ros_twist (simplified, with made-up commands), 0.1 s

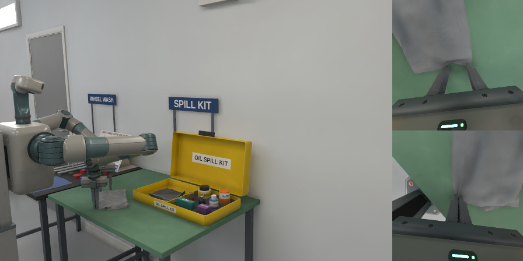R 371 -28 14, 0 0 -100, 75 -67 0, 2. L 561 178 14, 0 0 -100, -75 67 0, 50. Base. Camera -503 -1559 697, 73 66 -16, 67 -74 -1

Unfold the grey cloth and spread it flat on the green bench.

right_twist: {linear: {x: 0.000, y: 0.000, z: 0.000}, angular: {x: 0.00, y: 0.00, z: 0.00}}
right_gripper: {position: 0.000}
left_twist: {linear: {x: -0.007, y: 0.013, z: 0.001}, angular: {x: -0.02, y: 0.02, z: 0.00}}
left_gripper: {position: 0.058}
cmd_vel: {linear: {x: 0.000, y: 0.000}, angular: {z: 0.00}}
